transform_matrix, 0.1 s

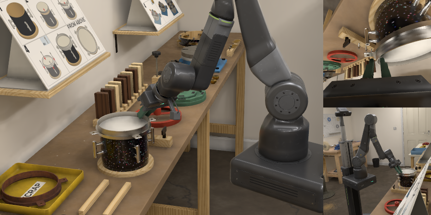R 468 158 993, 70 -11 -71, 22 97 7, 16. Base. Camera -594 1350 1618, 60 -72 -36, -78 -63 -3
matrix: -0.679 0.216 0.701 0.468 0.200 0.974 -0.106 0.158 -0.706 0.068 -0.705 0.993; gripper: 0.016
base: 0.000 0.000 0.000

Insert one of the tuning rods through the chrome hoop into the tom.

matrix: -0.680 0.216 0.701 0.467 0.200 0.974 -0.106 0.158 -0.706 0.068 -0.705 0.998
